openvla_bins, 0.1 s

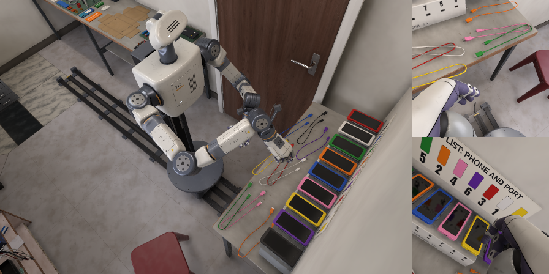R 306 78 1070, 13 51 85, 76 50 -41, 43, tips 15 5 122, 15 84 119, 7 43 75, -10 40 66, -21 39 60. L 156 -2 1375, -59 44 68, -55 -83 5, 96, tips 15 12 123, 21 -106 124, 4 -106 125, -13 -107 122, -28 -104 102. Base. Camera 2104, -10 -54 -84

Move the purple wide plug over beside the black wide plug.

140 122 140 130 128 126 77 128 130 125 129 125 127 128 128 128 128 128 128 128 128 128 128 128 128 128 128 128 255 128 128 128 128 128 128 128 128 128 128 128 128 128 128 128 128 128 128
